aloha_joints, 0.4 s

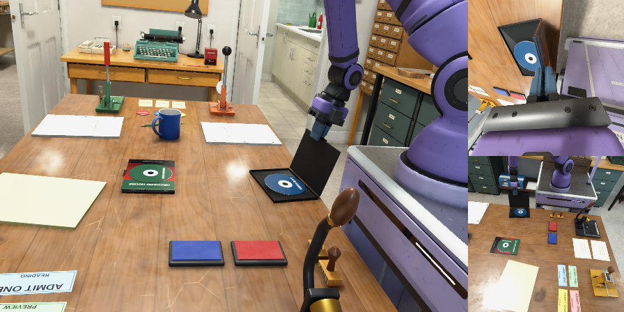R joints 51 45 -34 135 -96 -39 -80, 347 -471 142, 27 5 -96, -94 -18 -27, 3. Camera 769 551 499, -16 -91 -38, -99 13 10
[0.896, 0.778, -0.594, 2.352, -1.671, -0.686, -1.389, 0.03]

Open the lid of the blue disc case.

[1.145, 0.863, -0.528, 2.306, -1.674, -0.953, -1.581, 0.00]
